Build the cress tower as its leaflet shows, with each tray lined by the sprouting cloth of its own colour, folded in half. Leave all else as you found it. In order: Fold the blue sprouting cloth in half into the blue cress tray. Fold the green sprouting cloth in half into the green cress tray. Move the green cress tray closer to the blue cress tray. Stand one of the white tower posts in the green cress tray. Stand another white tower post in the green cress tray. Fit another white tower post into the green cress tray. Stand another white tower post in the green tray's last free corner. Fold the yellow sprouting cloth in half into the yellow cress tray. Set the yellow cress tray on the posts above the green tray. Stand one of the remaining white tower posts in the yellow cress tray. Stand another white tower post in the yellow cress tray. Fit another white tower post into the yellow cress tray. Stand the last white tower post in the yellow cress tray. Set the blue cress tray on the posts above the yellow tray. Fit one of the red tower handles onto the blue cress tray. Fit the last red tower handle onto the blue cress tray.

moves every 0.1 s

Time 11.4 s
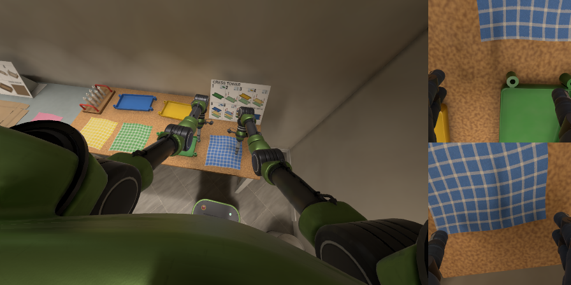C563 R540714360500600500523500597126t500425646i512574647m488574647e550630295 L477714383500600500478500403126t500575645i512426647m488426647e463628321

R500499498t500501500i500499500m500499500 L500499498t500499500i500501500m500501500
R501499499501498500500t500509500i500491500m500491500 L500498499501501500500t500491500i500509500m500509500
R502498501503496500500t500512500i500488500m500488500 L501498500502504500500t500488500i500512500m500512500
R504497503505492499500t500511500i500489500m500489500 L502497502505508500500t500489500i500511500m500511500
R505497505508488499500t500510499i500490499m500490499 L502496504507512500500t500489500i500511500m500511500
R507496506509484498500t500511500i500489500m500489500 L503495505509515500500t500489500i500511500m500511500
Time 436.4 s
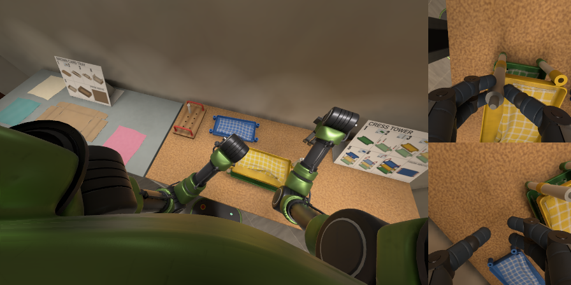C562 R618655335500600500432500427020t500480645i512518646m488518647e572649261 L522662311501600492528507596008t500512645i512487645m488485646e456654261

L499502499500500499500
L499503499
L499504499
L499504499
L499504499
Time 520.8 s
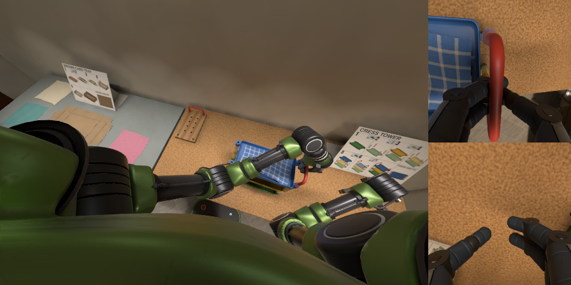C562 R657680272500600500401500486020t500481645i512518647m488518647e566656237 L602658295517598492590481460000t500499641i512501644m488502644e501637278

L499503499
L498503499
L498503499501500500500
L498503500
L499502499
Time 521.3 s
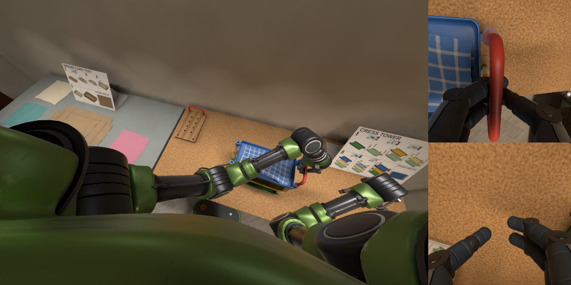C562 R657680272500600500401500486020t500481645i512518647m488518647e566656237 L602660295517598493590482460000t500499641i512501644m488502644e500637278

L499502499500500500500
hold
hold
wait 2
Lt500483488i500514491m500514491
L498500499t500499497i500498498m500498498
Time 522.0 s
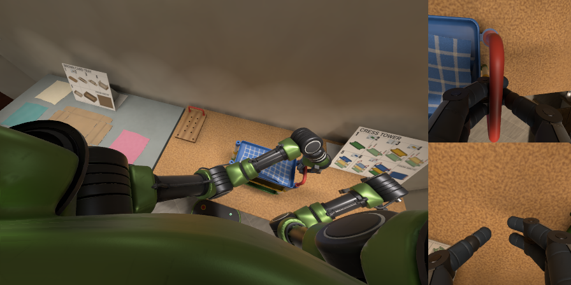C562 R657680272500600500401500486020t500481645i512518647m488518647e566656237 L602661295517598493590482460000t500499641i512501644m488502644e500637278

Lt500520504i500481503m500482502
L499501499t500526505i500479503m500476503
Lt500525505i500478503m500476503
Lt500514502i500486501
hold
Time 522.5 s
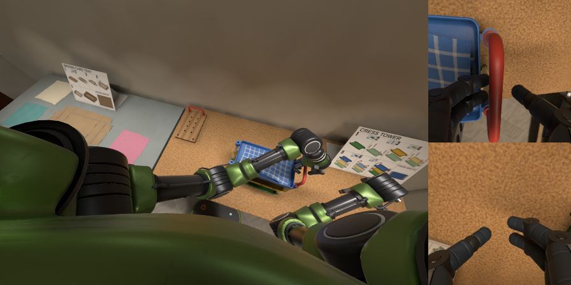C562 R657680272500600500401500486020t500481645i512518647m488518647e566656237 L602661295517598493590482460030t500525645i512478646m488477646e500637278

Li500496500
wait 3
L498499500
L497497500
L496495500500499500500
L495492500500498500500
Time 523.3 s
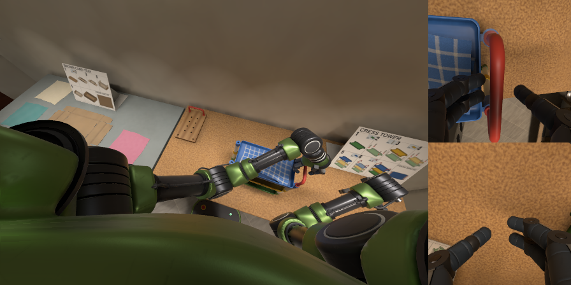C562 R657680272500600500401500486020t500481645i512518647m488518647e566656237 L602661295517598493590482460035t500526645i512474646m488474646e500638278

L495490500500497499500
L495488500500497499500
L495488500
L495489500500498500500
L495491500500498500500
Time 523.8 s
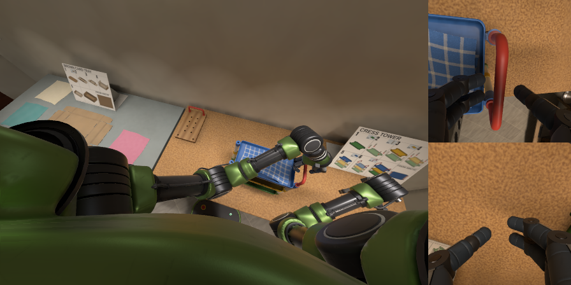C562 R657680272500600500401500486020t500481645i512518647m488518647e566656237 L601657295518598493591481463035t500526645i512474646m488474646e500638278

L496494500
hold
hold
hold
L499499499t500496500i500504500m500504500
Lt500495500m500505500
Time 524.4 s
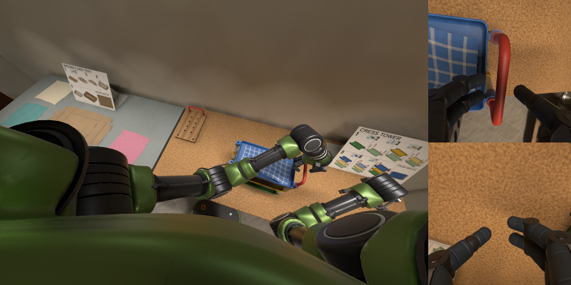C562 R657680272500600500401500486020t500481645i512518647m488518647e566656237 L600655296517598493591481464034t500526645i512475646m488475646e499638278

Li500504500
Lt500495500i500504500m500505500
Lt500495500i500504500m500505500
Lt500495500i500504500m500505500
Lt500495500i500504500m500505500
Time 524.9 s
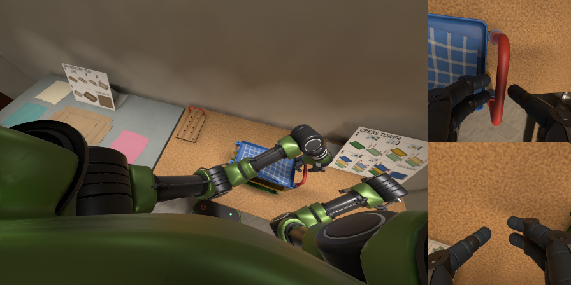C562 R657680272500600500401500486020t500481645i512518647m488518647e566656237 L600655296517598493591481464021t500519645i512480646m488482646e499638278

Lt500495500i500504500m500505500
Lt500495500i500504500m500505500
Lt500495500i500504500m500505500
Lt500501500i500504500m500500499
Li500505500m500500499
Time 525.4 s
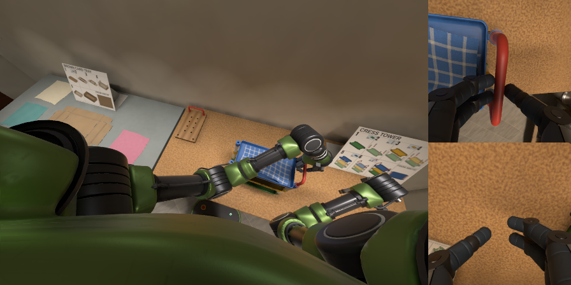C562 R657680272500600500401500486020t500481645i512518647m488518647e566656237 L600655296518598493591481464010t500513646i512486647m488486647e500638278

Lt500496499i500501500m500503499
Lt500489496i500503498m500507498
Lt500485494i500506497m500510497
Lt500486494i500509496m500511496
Lm500512496
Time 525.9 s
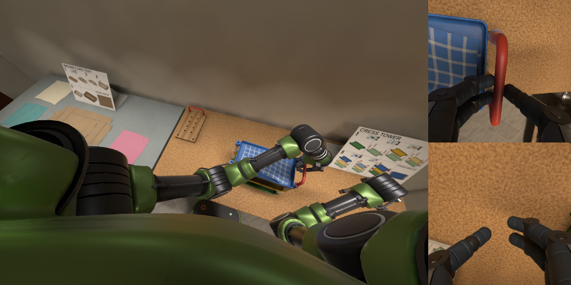C562 R657680272500600500401500486020t500481645i512518647m488518647e566656237 L600655296517598493591481464008t500512645i512487646m488487647e499638278

hold
hold
Lt500488495
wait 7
L498500499
L498501499
L498502499
L499502499
L499503499
hold
hold
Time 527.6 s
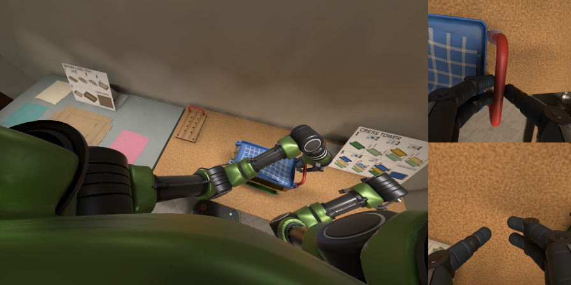C562 R657680272500600500401500486020t500481645i512518647m488518647e566656238 L600656296518598493591481464008t500512645i512487646m488487646e500638278

hold
L498501499t500494498i500504499m500506498
L498500499t500499500i500500501m500501500
Lt500501500i500498500m500498500
L498499499t500502500i500497500m500497500
Lt500503500i500496500m500496500
Lt500509500i500492500m500492500
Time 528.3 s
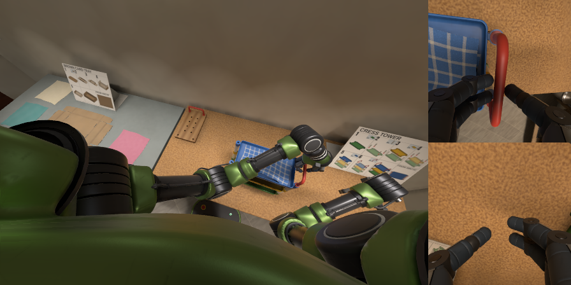C562 R659677276500600500401500483020t500481645i512518647m488518647e569653239 L602653298518598494592481467015t500515646i512483646m488484647e501636278

Lt500512500i500490500m500490500
hold
hold
hold
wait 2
L498496500
